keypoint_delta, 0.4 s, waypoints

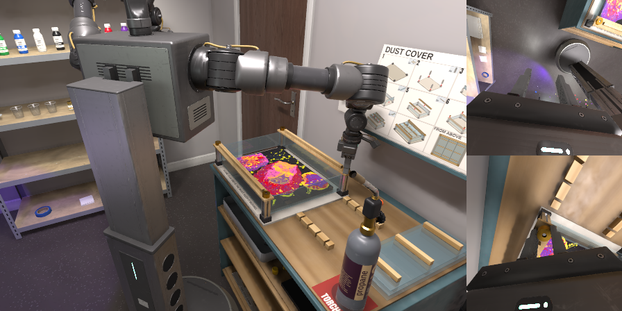R 424 619 995, 0 100 0, -44 0 -90, 25. L -354 284 1395, 0 100 0, 45 0 -89, 50. Base. Camera 1588, -2 48 88, 100 3 0

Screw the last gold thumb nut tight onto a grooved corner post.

R500500500516500467485500534 L500500500 B500500500
